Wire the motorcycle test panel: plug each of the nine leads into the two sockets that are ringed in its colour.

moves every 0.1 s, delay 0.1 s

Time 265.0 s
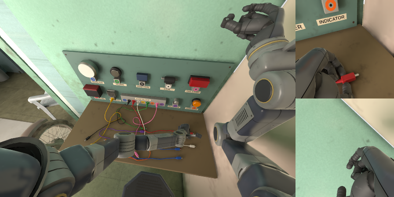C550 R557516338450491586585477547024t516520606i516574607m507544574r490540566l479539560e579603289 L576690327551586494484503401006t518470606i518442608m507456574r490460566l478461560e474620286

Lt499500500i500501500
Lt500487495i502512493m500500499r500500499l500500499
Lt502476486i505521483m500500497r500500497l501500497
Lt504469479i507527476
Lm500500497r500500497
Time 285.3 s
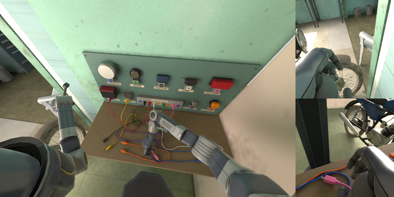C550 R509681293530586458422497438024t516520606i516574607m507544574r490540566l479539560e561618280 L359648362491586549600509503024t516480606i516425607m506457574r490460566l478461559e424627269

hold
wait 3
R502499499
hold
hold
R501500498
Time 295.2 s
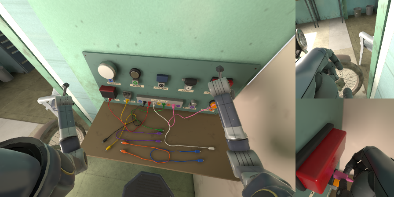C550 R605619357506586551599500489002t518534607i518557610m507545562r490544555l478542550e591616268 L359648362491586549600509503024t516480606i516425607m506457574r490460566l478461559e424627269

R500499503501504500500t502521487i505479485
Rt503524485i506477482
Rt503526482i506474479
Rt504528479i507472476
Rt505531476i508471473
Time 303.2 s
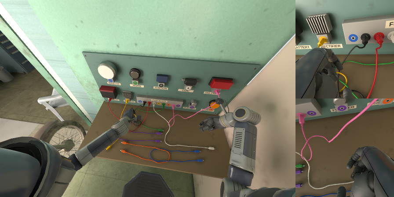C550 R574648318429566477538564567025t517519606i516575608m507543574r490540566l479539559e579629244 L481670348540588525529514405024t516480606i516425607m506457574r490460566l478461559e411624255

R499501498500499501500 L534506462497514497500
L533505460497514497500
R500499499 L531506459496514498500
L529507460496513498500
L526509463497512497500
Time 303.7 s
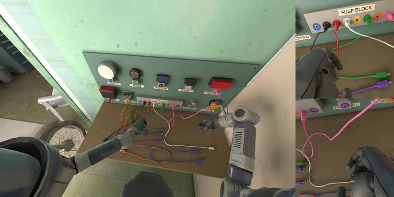C550 R574648318428565476536565567025t517519606i516575608m507543574r490540566l479539559e579629244 L500674326548587508504507400024t516480606i516425607m506457574r490460566l478461559e408622256

L522512470497509498500
L518514477498507499500
L513513486499504499500
L507511494
L502506497
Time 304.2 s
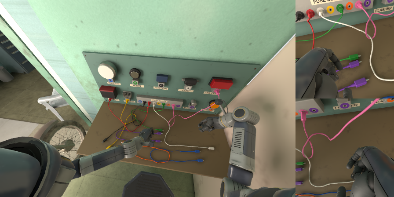C550 R574648318428565476536565567025t517519606i516575608m507543574r490540566l479539559e579629244 L510680314551586498491503400024t516480606i516425607m506457574r490460566l478461559e410623256

hold
hold
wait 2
L500500500
R499500499
hold
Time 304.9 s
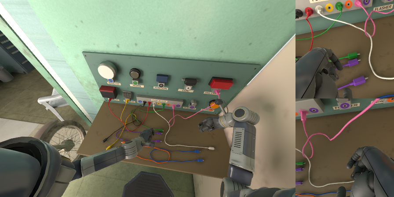C550 R574648318428565476536565567025t517519606i516575608m507543574r490540566l479539559e579629244 L510681313551586498491503400024t516480606i516425607m506457574r490460566l478461559e411623256

hold
hold
L504503498t501496500i501505500
L509507498
L512511498i501505500
L513513498500499500500i500505500
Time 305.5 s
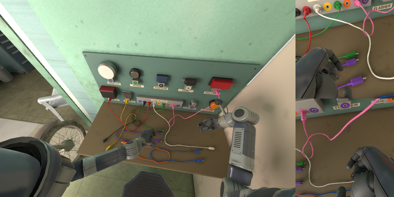C550 R574649318428565476536565567025t517519606i516575608m507543574r490540566l479539559e579629244 L512683313551586498491503400020t517478606i517429607m506457574r490460566l478461559e413625255

L509512498i500505500
L504511498t500498500i500505500e506503502
L501508499t500497500i501505500e502500506
L500505499t500496500i500505500e501500505
L499503500t500496500i500505500e500500503
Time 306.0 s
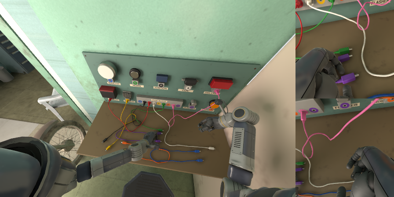C550 R574649318428565476536565567025t517519606i516575608m507543574r490540566l479539559e579629244 L517689313551586498492503400014t517475606i518436608m507457574r490460566l478461559e418627256

Lt500496500i500505500
Lt500496500i501505500
Lt500495500i501505500
Lt500495500i501505500
Lt499495500i500505500
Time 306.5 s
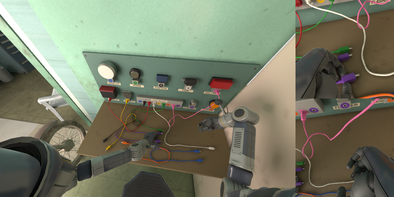C550 R574648318428565476536565567025t517519606i516575608m507543574r490540566l479539559e579629244 L517690313551586498492503400005t518471607i519443608m507457574r490460566l478461559e418627257

Lt500494497i501505497
Lt501481490i503516489m500500497r500500497l500500498
Lt503471481i506525479l501500497
Lt504469477i507528475m500500497r500500497
Lm500500497r500500497l501499498
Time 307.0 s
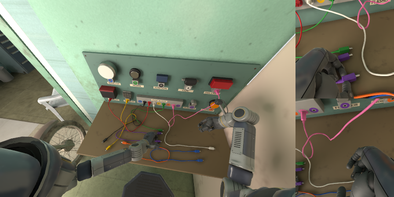C550 R574648318428565476536565567025t517519606i516575608m507543574r490540566l479539559e579629244 L517690313551586498492503400002t518467607i519444609m507457572r490460564l479461558e418627256

Lm500500497r500500497l501499498
Li507529474m500500497l500500498
Lt504470476m500500497r500500497l500500498
L500499499
L500496499m500500497r500499497l500499498
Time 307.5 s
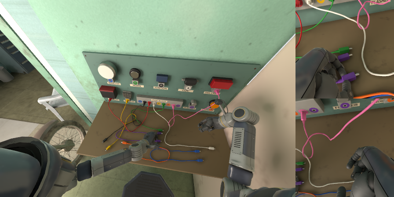C550 R574648318428565476536565567025t517519606i516575608m507543574r490540566l479539559e579629244 L517690313551586499492503400001t519466607i519443609m507457568r490460560l479460554e418627256

L499489499t503471477i507529475m500500497l500499498
R499499499 L498480500500498499500t502475482i506527480m500500497r500499497l500499498
L495471500500496499500t502478485i505524483m500500497l500499498
L492463500499493499500t501483489i504520487r499499498l500499498
L486458503499490500500t501484490i504518489m500499498
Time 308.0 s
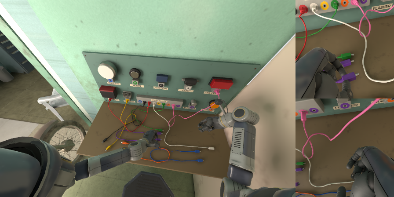C550 R574648318428565476536565567025t517519606i516575608m507543574r490540566l479539559e579629244 L516682313552585500495503400001t519466608i519443609m507457563r491459556l478459551e416626257

L481456504499488500500t501481487i504520486m500498499r499498499e488493501
L474457506499487499500t502478485i505523483m500498500e483489505
L468461507499487499500t503475482i506525480m500499501r500499500l500500501
L462466509499487499500t503472479i506527477
L458471509499486499500t503470477i507529475e477483497
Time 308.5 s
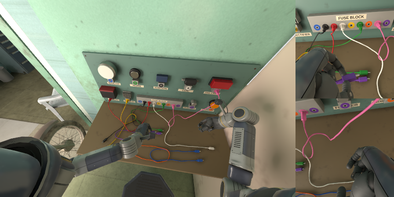C550 R574649318428565476536565567025t517519606i516575608m507543574r490540566l479539559e579629244 L504659317552585510517501401002t518467608i519444610m507455562r490457555l478458550e408621258

L455476509499486499500t504469475i508530473e474478499
L454479510499487499500e475478493
L452483511499487500500e474475492
L451486511499486500500t503473479i507528476e472471493
L450489510499486499500t502476483i506525481m500500498r500499499l500499499e473466494
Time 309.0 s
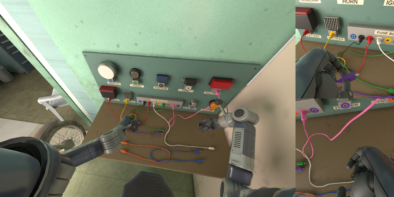C550 R574648318428565476536565567025t517519606i516575608m507543574r490540566l479539559e579629244 L479646323549584521542499409002t519466608i518443610m507455562r490457555l478458551e394609254

L450491510499487499500t502480487i505522485m500499498r500499498l500499498e475464491
L450492510499487499500t501484490i504518488r500499499l500500499e480467486
L450494510499486500500m500500501e482466489
L449496510499486500500e486469488
L449497510499487500500r500500501l501501501e489473485
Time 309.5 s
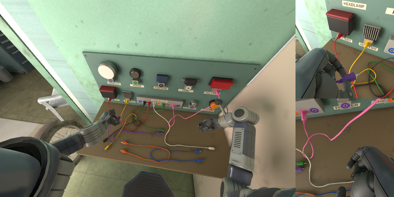C550 R574648318428565476536565567025t517519606i516575608m507543574r490540566l479539559e580629244 L452642329544584531563496423003t519467608i518444610m507454561r490456554l477457549e382590249

L449498510499487499500e490469491
L449498510500486499500e492471494
L449500510499486500500e496482492
L449501510499486500500e498488492
L449501509499486500500e498489493
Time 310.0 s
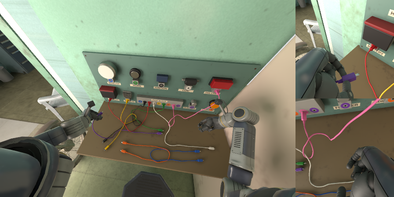C550 R574648318428565476536565567025t517519606i516575608m507543574r490540566l479539559e580629244 L424641335536584540581493441003t519467608i518444610m507454562r490456555l478458550e377576243

L449501509499487500500e499491497
L450502509499487499500e499493499
L450503509499486499500e499495503
L450503509499486500500e499497505
L451503509500487500500e499497507
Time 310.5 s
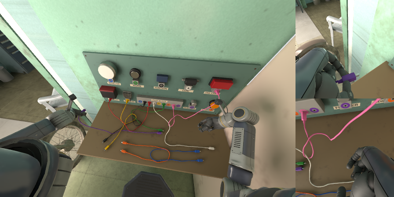C550 R574649318428565476536565567025t517519606i516575608m507543574r490540566l479539559e580629244 L395643341526585546593491464003t519467608i518444610m507454562r490456555l478458550e376571241

L456503507500488500500e499497509
L462503505499490500500
L473502504499493500500
L483500502500495500500
L493500500
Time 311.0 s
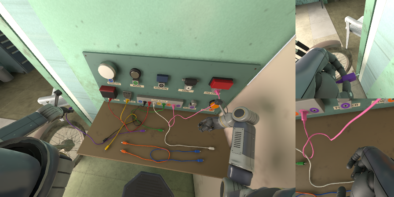C550 R574649318428565476536565567025t517519606i516575608m507543574r490540566l479539559e580629244 L373645346517585549598490483003t519467608i518444610m507454562r490456555l478458550e376570244

hold
hold
hold
hold
R498495498501499500500
R494488497502497500500
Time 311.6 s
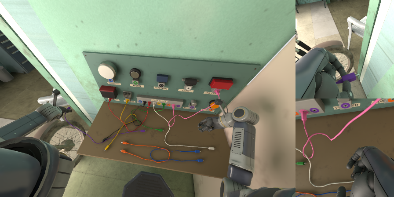C550 R574649318428565476536565567025t517519606i516575608m507543574r490540566l479539559e580629244 L371645346516585550598490486003t519467608i518444610m507454562r490456555l478458550e376570245

R485481495503494500500e503499500
R476477494505492501500
R466476494506490502500
R457478494507488502500
R452483494507487502500
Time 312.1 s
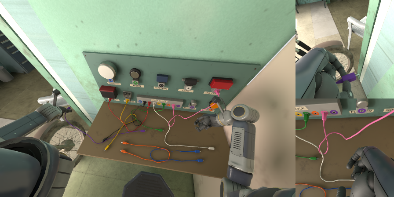C550 R563639316431567472527560576025t517519606i516575608m507543574r490540566l479539559e579629244 L371645346516585550598490486003t519467608i518444610m507454562r490456555l478458550e376570245

R449488495507487502500
R448493496507488502500
R447496496507488502500e492503500
R447499496508488502500e493502501
R448501496508488502500
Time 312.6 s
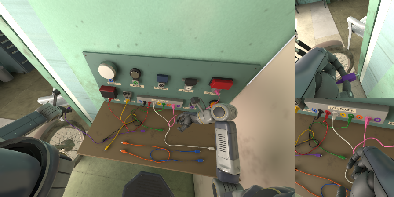C550 R536633313437569465506549587025t517519606i516575608m507543574r490540566l479539559e574631245 L371645346516585550598490486003t519467608i518444610m507454562r490456555l478458550e376570245

R448503496507488502500
R448504496507488502500
R447507496508488502500
R448509497508488502500
R449510497508488502500
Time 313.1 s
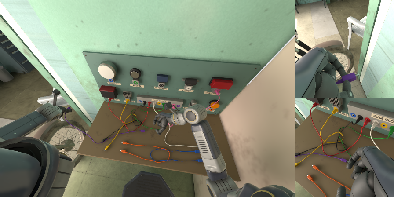C550 R507635311443573461483537592025t517519606i516575608m507543574r490540566l479539559e570631248 L371645346516585550598490486003t519467608i518444610m507454562r490456555l478458550e376570245

R449512497508488502500e499495520
R449515498507489502500
R450517498507489502500
R451519498508488502500
R452521498508488502500
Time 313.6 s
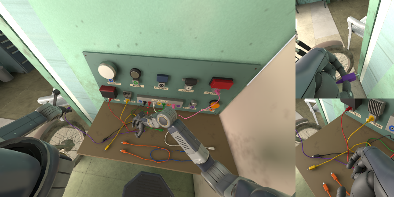C550 R478643310451576458461524589025t517519606i516575608m507543574r490540566l479539559e568629259 L371645346516585550598490486003t519467608i518444610m507454562r490456555l478458550e376570244

R454523498508489502500
R456526498508489502500
R458530498508488502500
R461533499508488502500e477488522
R465537499508489502500e476488519
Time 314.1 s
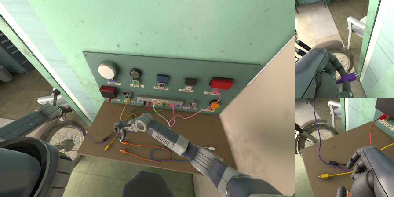C550 R453657308459581458440511580025t517519606i516575608m507543574r490540566l479539559e559624272 L371645346516585550598490486003t519467608i518444610m507454562r490456555l478458550e376570244

R470540499508489502500
R478540499507490502500
R485535501506492501500
R492526501505495501500
R496516501503497501500
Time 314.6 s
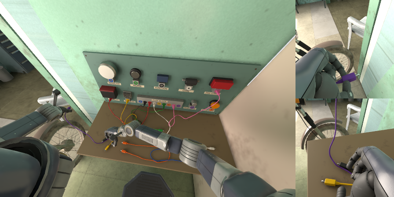C550 R438677307465585460425500566025t517519606i516575608m507543574r490540566l479539559e546619278 L371645346516585550598490486003t519467608i518444610m507454562r490456555l478458550e377570244

R499508500
R501502500501500500500
hold
hold
hold
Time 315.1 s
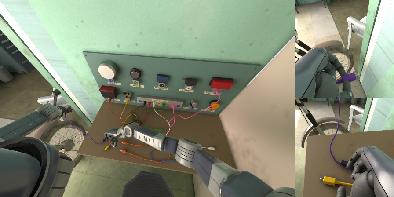C550 R437682308466586462423498564025t517519606i516575608m507543574r490540566l479539559e542619278 L371645346516585550598490485003t519467608i518444610m507454562r490456555l478458550e377570244

hold
R501499498
R502499498
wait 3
R498502495500497500500t500504500i500495500
R495506491500494501500
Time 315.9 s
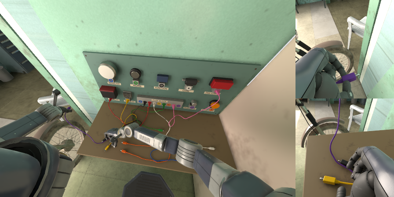C550 R437682308466586462423498564025t517519606i516575608m507543574r490540566l479539559e543619278 L371645346516585550598490486003t519467608i518444610m507454562r490456555l478458550e377570244

R493509489500492501500t500504500i500495500
R493511488500492501500i501495500
R495511491501495500500i501495500
R498510495501498500500t501502500i501495500
R500507498t501503500i501495500
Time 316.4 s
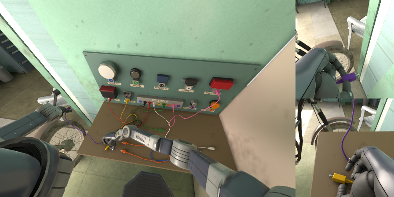C550 R434688303470586458416497554016t517524606i517567608m507543574r490540566l479539559e536618277 L371645346516585550598490486003t519467608i518444610m507454562r490456555l478458550e377570244

R501504498t500504500i500495500
R501502499t500504500i500495500
Rt500504500i500495500
Rt500504500i501495500
Rt500504500i501495500
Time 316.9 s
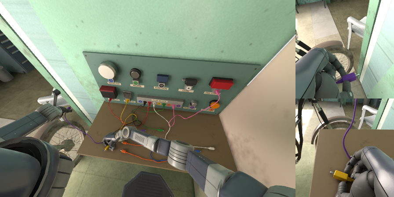C550 R433690303470586458416497554008t518528606i518560608m507543574r490540566l479539559e534618276 L371645346516585550598490485003t519467608i518444610m507454562r490456555l478458550e376570245

Rt500504500i501495500
Rt500501500i500499499
Rt500512495i502488493m500500499r500500499l500500499
Rt502523486i505479483m500500497r500500497l500500497
Rt503527483i506475480l501500497
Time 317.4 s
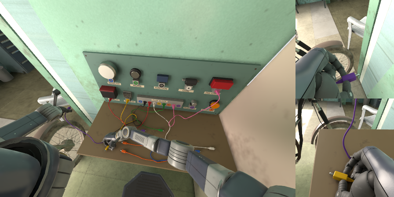C550 R433690303470586458416497554003t518532606i519556608m507543574r490540566l479539559e534618276 L371645346516585550598490486003t519467608i518444610m507454562r490456555l478458550e376570244

Rt503529480i506473477m500500497r500500497
Rt504530478i507472475m500500497r500500497l501501498
Ri507471475m500500497l500500498
R501500498t503530477m500500497r500500497l500500498
R501498498m500500497r500500497l500500498
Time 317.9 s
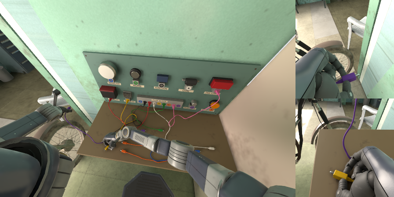C550 R433690303470586458416497554001t519534607i519557609m507544569r491540561l479540555e534618276 L371645346516585550598490485003t519467608i518444610m507454562r490456555l478458550e376570245

R501496498
R501490499499501500500t503528478i507471475m500500497r499501498l500501498
R502483500499502500500t502524482i506474479m500500497r499501497l500501498
R503476502498506499500t501521486i505477484l500501498
R505472504496509499500t501517489i504481487m500500497r500501497l500501498e518497510
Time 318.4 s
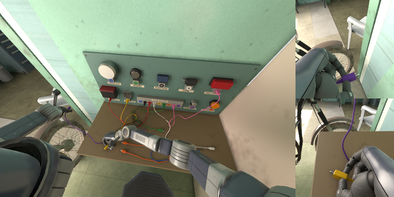C550 R434686303469586458417497555001t519534607i519557609m507544565r490541557l479541552e537618277 L371645346516585550598490485003t519467608i518444610m507454562r490456555l478458550e377570244

R507470506494513499500t501516489m500501498r500501499
R508470508493517498500i504482488r500502499l500501499
R509471508492519497500m500501500
R511472509491519497500t501520487i505479485r500502500
R513473510491519497500t502523485i506477482l500500501
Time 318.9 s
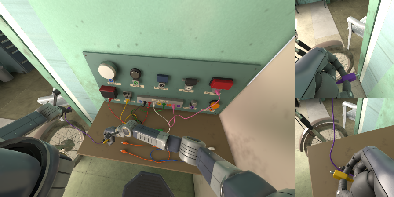C550 R437671307461582458434507575002t519534607i518557609m507545562r490543555l478542550e547618280 L371645346516585550598490485003t519467608i518444610m507454562r490456555l478458550e376570244

R515474511492519497500t502525482i506475479
R516475511492519497500t503528479i507473476
R518476512492519498500t503530476i508471473
R520478512492519498500
R521480512491519497500
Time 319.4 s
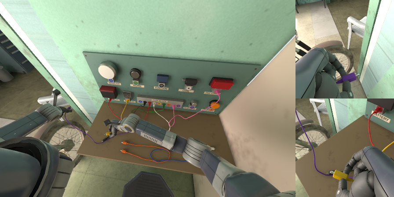C550 R444657314451578462465522591002t519534607i518557609m507545562r490544555l478542551e552620278 L371645346516585550598490485003t519467608i518444610m507454562r490456555l478458550e376570244

R522482512491519497500e504498503
R523484512492519497500e505498504
R525486513492519497500
R526487513492519497500t503528478i508471475
R527490513492519498500
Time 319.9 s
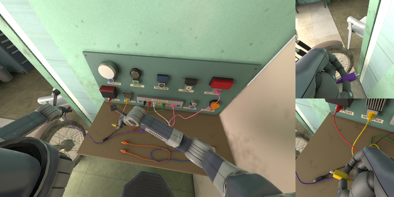C550 R456647321442575469501538593001t519534607i518557609m507545562r490544555l478542551e554620278 L371645346516585550598490485003t519467608i518444610m507454562r490456555l478458550e376570244

R528492513492519499500t503529477i508470473
R529495513493518500500t503528478i508471475
R529497512494518502500t502524482i507474479m500501499l500500499
R529499512494519504500t501520486i505477483m500501498r499501498l500501498
R529500513495519505500t500516489i504480487
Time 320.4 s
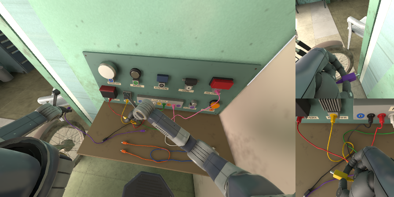C550 R471643330433572481532550580002t519534607i518557609m507545562r490544555l478542551e557621276 L371645346516585550598490485003t519467608i518444610m507454562r490456555l478458550e376570244

R529502512495519506500t500514491i504482489r500500499l501500500
R529504512496519507500m500500501r500500501e509507485
R528506512496519508500
R528507512496518508500
R528509511496519507500
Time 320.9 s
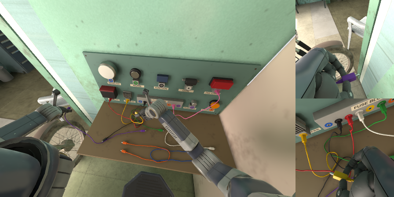C550 R485645338422562502551562560003t518533607i518556610m507546561r490544555l478543550e562626267 L371645346516585550598490486003t519467608i518444610m507454562r490456555l478458550e376570244

R527511511496519507500
R526513511496519507500
R526513511496519507500
R525514511496519507500
R525516510496519507500
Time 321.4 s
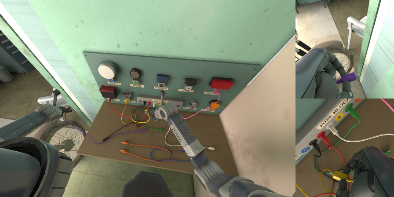C550 R499651346419552526558574534003t518533607i518556610m507546562r490544555l478543550e562630258 L371645346516585550598490485003t519467608i518444610m507454562r490456555l478458550e376570244

R524518510496519507500
R523519510496519507500
R521519511496518507500
R519518512496517507500
R515514512497514505500t501517490m500499501r500499500l500499501
